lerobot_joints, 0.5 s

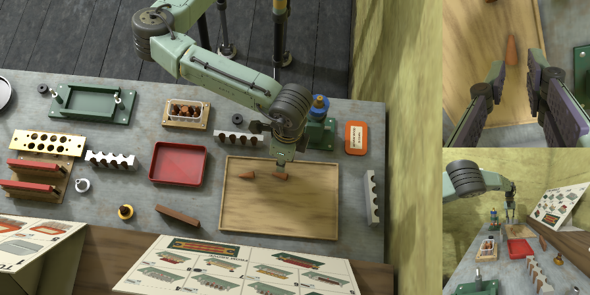R joints 20 110 -86 90 106 -93 -11, 720 243 87, 7 -1 -100, -99 14 -7, 23. Torso joints 534. Camera 1135 264 1130, -37 -15 -92, -21 97 -8
{"j1.pos": 20.1, "j2.pos": 109.9, "j3.pos": -86.2, "j4.pos": 89.7, "j5.pos": 106.1, "j6.pos": -93.0, "j7.pos": -11.0, "grip.pos": 19, "t1.pos": 534.4}

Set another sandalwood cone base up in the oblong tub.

{"j1.pos": 16.4, "j2.pos": 108.7, "j3.pos": -87.4, "j4.pos": 86.6, "j5.pos": 103.9, "j6.pos": -92.0, "j7.pos": -9.9, "grip.pos": 19, "t1.pos": 534.4}
